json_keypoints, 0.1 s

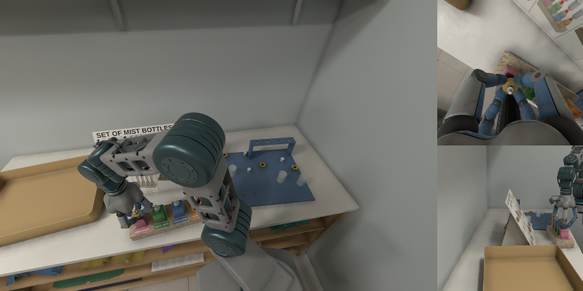R 348 384 117, 0 0 -100, -14 -99 0, 25, tips 0 -22 156, 22 0 157, 0 22 156, -22 0 156. Base. Camera 21 148 719, 71 -13 -70, -18 -98 0
{"arm": {"points": [347.7, 384.0, 237.5, 350.9, 405.8, 117.4, 344.5, 361.4, 117.6], "thumb": [0.0, -21.6, 156.0], "index": [21.8, 0.0, 156.5], "middle": [0.0, 22.3, 156.4], "ring": [-21.9, 0.0, 156.1]}, "base": [0.0, 0.0, 0.000]}

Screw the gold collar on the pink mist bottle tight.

{"arm": {"points": [348.1, 384.3, 237.3, 351.1, 405.9, 117.2, 344.8, 362.1, 117.3], "thumb": [0.0, -22.6, 156.0], "index": [22.9, 0.0, 156.6], "middle": [0.0, 23.3, 156.4], "ring": [-23.0, 0.0, 156.2]}, "base": [0.2, 0.0, 0.000]}
